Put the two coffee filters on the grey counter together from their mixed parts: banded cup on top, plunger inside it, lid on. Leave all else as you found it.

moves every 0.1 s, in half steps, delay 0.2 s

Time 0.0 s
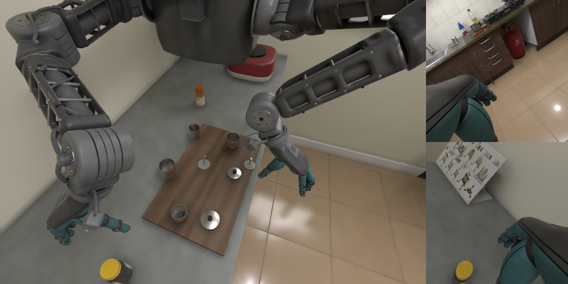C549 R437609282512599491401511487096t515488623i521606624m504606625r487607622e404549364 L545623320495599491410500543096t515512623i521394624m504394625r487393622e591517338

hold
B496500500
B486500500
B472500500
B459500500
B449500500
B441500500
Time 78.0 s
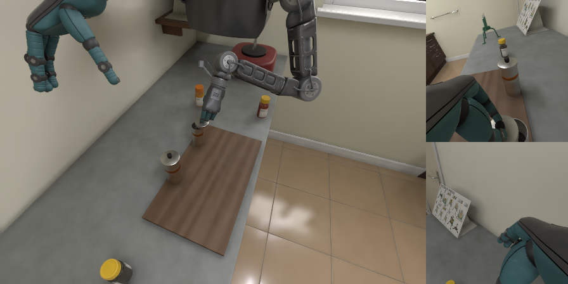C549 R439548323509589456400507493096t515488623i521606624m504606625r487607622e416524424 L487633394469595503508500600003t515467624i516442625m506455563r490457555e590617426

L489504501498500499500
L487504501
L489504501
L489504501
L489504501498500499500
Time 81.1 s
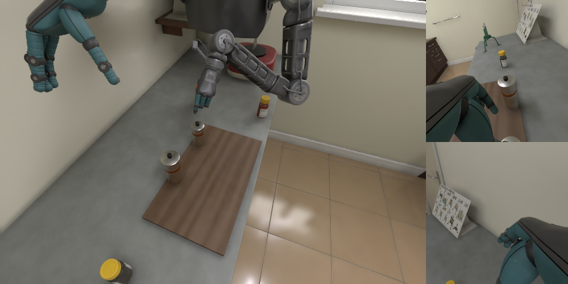C549 R439548323509589456400507493096t515488623i521606624m504606625r487607622e416524423 L482615394469595501508501600031t515485624i515421625m506456574r490460565e578618421

hold
hold
hold
hold
hold
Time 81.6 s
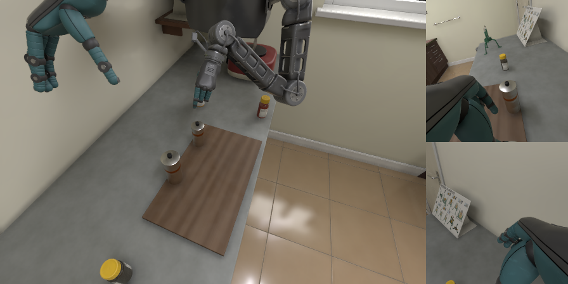C549 R439548323509589456400507493096t515488623i521606624m504606625r487607622e416524423 L482610394469595501508501600031t515485624i515421625m506456574r490460566e573618419

hold
hold
hold
hold
hold
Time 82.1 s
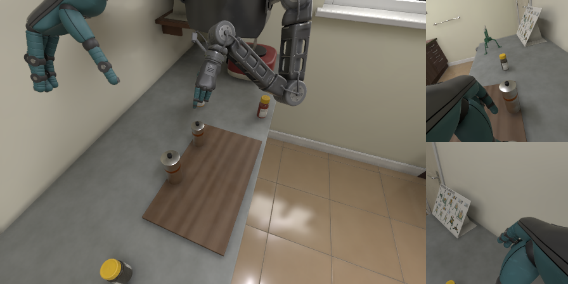C549 R439548323509589456400507493096t515488623i521606624m504606625r487607622e416524423 L482610394469595501508501600031t515485624i515421625m506456574r490460566e574618419

done
